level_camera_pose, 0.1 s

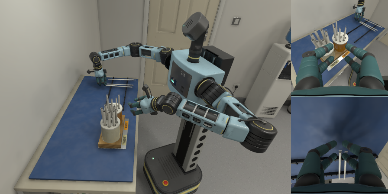R -281 747 1188, 16 98 8, 0 -8 100, 11, tips 19 -14 131, 19 13 131, -19 14 131, -19 -14 131. L -15 532 668, -65 53 55, 65 0 76, 27, tips 19 21 131, 19 -22 131, -19 -22 131, -19 22 131. Base. Camera 795, 4 58 81, 100 -7 0
R430687547516598508500492600011t500500500i500500500m500500500r500500500 L496633417435553555565500576027t500500500i500500500m500500500r500500500 B500500500

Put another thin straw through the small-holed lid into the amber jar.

R430689548516598508500492600011t500501500m500500499r500499500 Li500499500
